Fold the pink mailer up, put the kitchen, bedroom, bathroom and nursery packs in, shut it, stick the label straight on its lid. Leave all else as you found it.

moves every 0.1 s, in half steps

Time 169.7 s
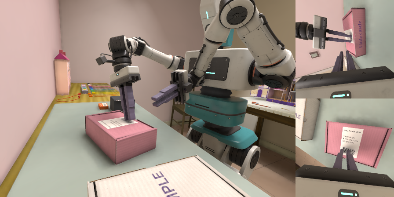C512 R488549376520595476437531571015e483476466 L508532379429532437524595522012e561458368

R500498500502500500527 L498500498500500500530
R497478504
R489452519 L500500500
R476434537
R463436559
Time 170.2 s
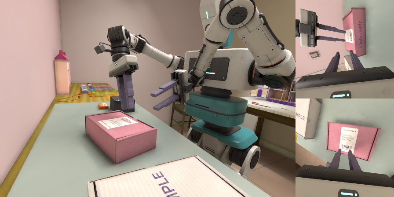C512 R484538382520595477437530571040e483473470 L508532379429532437524595521042e561458368

R453442576
R450450582500500498500
R453456576
R463468557
R476478537
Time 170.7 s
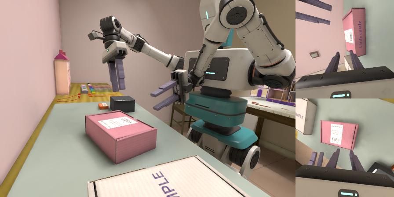C512 R473527401521595476437531571042e481470487 L508532379429532437524595521042e561458368

R490490517
hold
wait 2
R500500500
hold
L502500502
